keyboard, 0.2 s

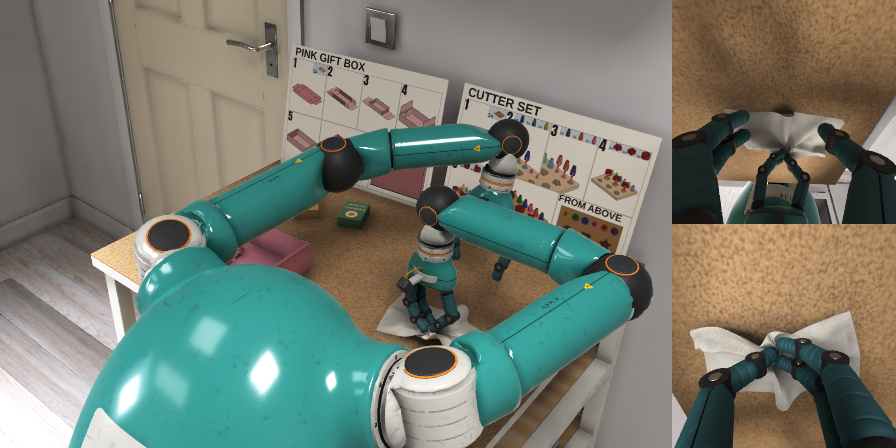R 164 852 1042, -1 100 0, -73 0 68, 0, tips 0 -15 143, 12 0 144, -12 -3 145. L 257 794 1145, -17 97 -18, 75 1 -66, 75, tips 0 47 146, 12 -46 147, -12 -46 147. Base. Camera 897, 0 53 85, 100 0 0

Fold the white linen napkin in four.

R> r11
